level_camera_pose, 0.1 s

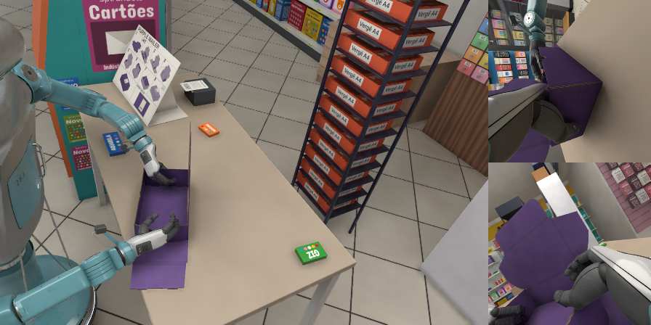R -132 819 688, 16 18 97, 97 -20 -13, 34, tips 18 22 124, 21 71 125, 4 72 126. L -144 861 897, 70 70 15, -18 -3 98, 6, tips 13 -36 123, 20 -56 124, 4 -57 124. Base. Camera 897, 8 64 76, 99 -13 0
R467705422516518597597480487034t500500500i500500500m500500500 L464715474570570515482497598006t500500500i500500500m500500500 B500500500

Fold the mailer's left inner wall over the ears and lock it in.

R467708423516517597597481487036t494497500m499497500 L465716475569571515482497598000t508471486i500520490m501510495
